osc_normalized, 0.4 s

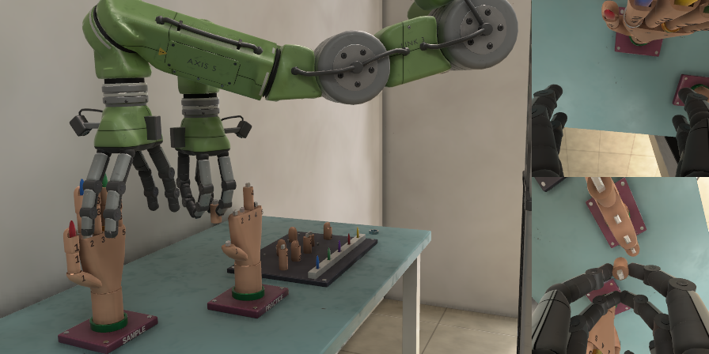R 415 221 985, 0 0 -100, -86 52 -1, 12, tips 18 -13 146, 18 15 146, -18 5 146, -18 -6 145. L 437 382 1010, 0 0 -100, 0 -100 0, 126, tips 18 74 147, 18 -74 147, -18 -74 147, -18 74 147. Base. Camera -38 1029 1185, 39 -91 -16, -92 -39 -3

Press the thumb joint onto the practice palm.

[-0.099, 0.040, -0.006, -0.007, 0.001, 0.124, 0.99, 0.000, 0.000, 0.000, 0.000, 0.000, 0.000, 0.000, 0.000, 0.000, 0.000, 0.000, 0.000, -0.002, -0.002, 0.002, 0.000, 0.000, 0.000, -1.00, 0.000, 0.000, 0.000, 0.000, 0.000, 0.000, 0.000, 0.000, 0.000, 0.000, 0.000, 0.000, 0.000, 0.000, 0.000]
